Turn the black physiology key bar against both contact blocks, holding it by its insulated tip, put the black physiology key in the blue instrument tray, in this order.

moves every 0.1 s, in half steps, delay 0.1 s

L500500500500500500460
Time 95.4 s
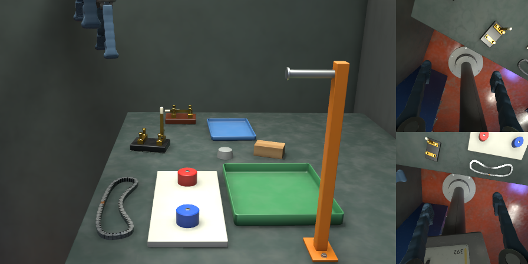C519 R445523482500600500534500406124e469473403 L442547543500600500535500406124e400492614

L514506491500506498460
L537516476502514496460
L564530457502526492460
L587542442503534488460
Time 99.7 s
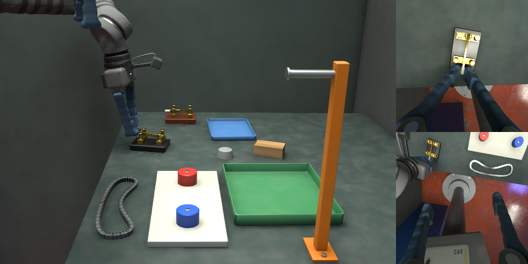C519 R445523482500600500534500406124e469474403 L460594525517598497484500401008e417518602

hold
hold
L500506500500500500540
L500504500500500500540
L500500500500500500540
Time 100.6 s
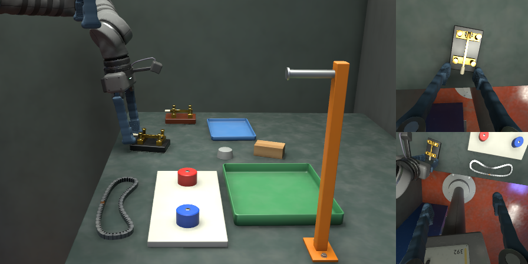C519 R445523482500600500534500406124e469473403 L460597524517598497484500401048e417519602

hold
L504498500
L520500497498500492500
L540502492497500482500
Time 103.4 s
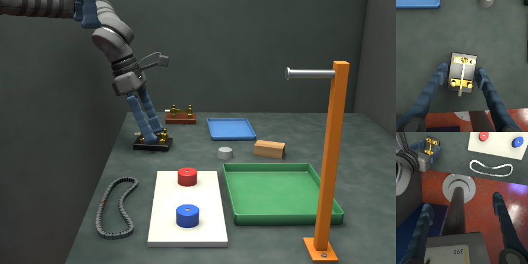C519 R445523482500600500534500406124e469473403 L473595524537593495486500401061e416520603

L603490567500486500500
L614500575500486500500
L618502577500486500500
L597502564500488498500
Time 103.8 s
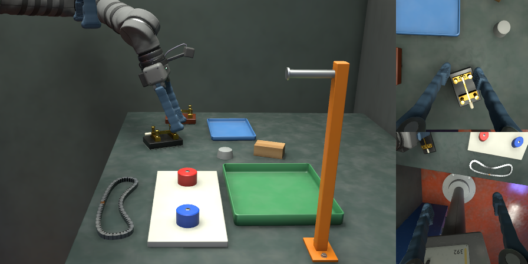C519 R445523482500600500534500406124e469473403 L491592536537593497493500400048e416519603

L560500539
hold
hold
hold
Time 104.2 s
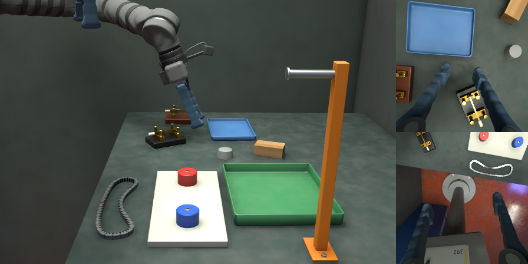C519 R445523482500600500534500406124e469473403 L501592542537593499498500400048e418519601

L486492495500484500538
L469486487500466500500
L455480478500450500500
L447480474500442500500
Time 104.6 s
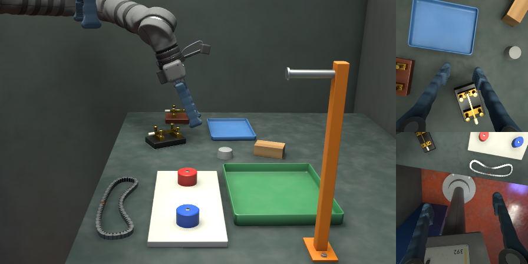C519 R445523482500600500534500406124e469473403 L498590541537593503508500400048e418518601

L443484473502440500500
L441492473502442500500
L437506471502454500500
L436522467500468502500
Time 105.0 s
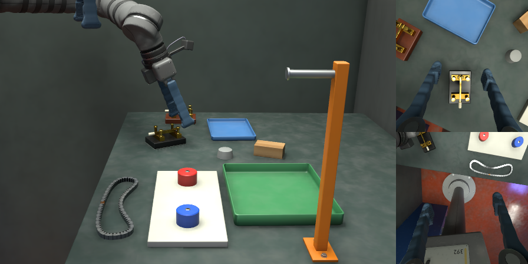C519 R445523482500600500534500406124e469473403 L489588537535593515540500408086e422515597

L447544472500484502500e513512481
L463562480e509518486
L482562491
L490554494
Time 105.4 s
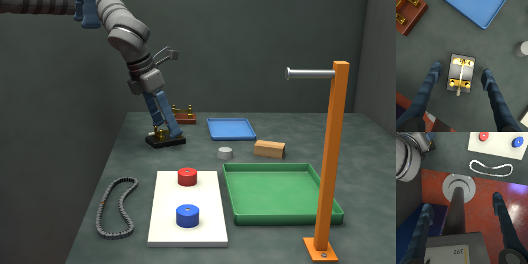C519 R445523482500600500534500406124e469473403 L481595532533593519550500413086e424517594

L496534498
hold
hold
hold
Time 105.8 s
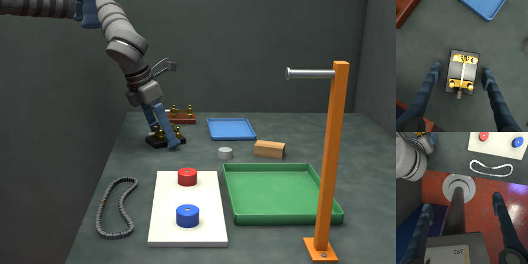C519 R445523482500600500534500406124e469473403 L480601532532593519549500413086e424520593

hold
L502500500500500500462
hold
hold
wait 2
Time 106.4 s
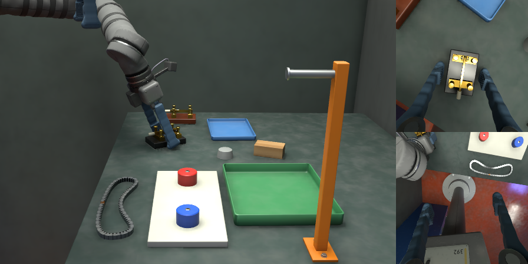C519 R445523482500600500534500406124e469473403 L480601532532593518549500413062e424520593

hold
L500490500
L502474502500502500500
L516458509500508500500
L537446520500514498500
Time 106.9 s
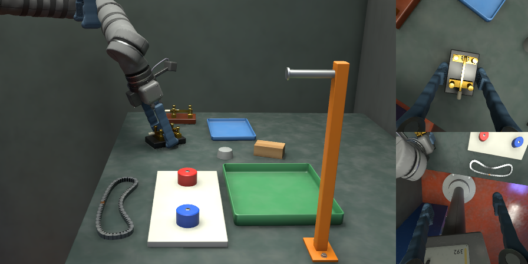C519 R445523482500600500534500406124e469473403 L480600532532593518549500413059e424519593

L562450535500522500500
L586464548500528498500
L605480559500534500500
L613490565500536498500e491510512
